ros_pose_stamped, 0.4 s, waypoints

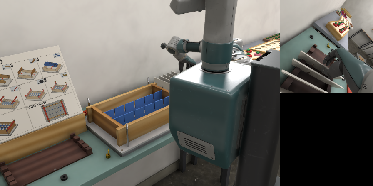R 527 -630 58, 0 1 -100, -17 -99 -1, 13, tips 15 33 125, 23 60 125, 6 61 125, -10 40 66, -21 39 59. Base. Camera -253 630 660, 60 -67 -43, -76 -65 -3
pose: {position: {x: 0.5272, y: -0.6296, z: 0.0577}, orientation: {x: -0.996, y: 0.086, z: 0.000, w: 0.004}}
gripper: {position: 0.0127}
thumb: {thumb_x: 0.0152, thumb_y: 0.0327, thumb_z: 0.1247}
index: {index_x: 0.0233, index_y: 0.0603, index_z: 0.1251}
middle: {middle_x: 0.0064, middle_y: 0.0606, middle_z: 0.1251}
ring: {ring_x: -0.0099, ring_y: 0.0401, ring_z: 0.0657}
little: {little_x: -0.0215, little_y: 0.0392, little_z: 0.0593}
base: {forward: 0.0000, left: 0.0000, turn_left: 0.000}

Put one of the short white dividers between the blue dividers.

pose: {position: {x: 0.5266, y: -0.6299, z: 0.0427}, orientation: {x: -0.996, y: 0.086, z: 0.000, w: 0.004}}
gripper: {position: 0.0134}
thumb: {thumb_x: 0.0143, thumb_y: 0.0321, thumb_z: 0.1249}
index: {index_x: 0.0231, index_y: 0.0602, index_z: 0.1251}
middle: {middle_x: 0.0064, middle_y: 0.0607, middle_z: 0.1250}
ring: {ring_x: -0.0099, ring_y: 0.0402, ring_z: 0.0658}
little: {little_x: -0.0210, little_y: 0.0395, little_z: 0.0594}
base: {forward: 0.0007, left: -0.0001, turn_left: 0.000}
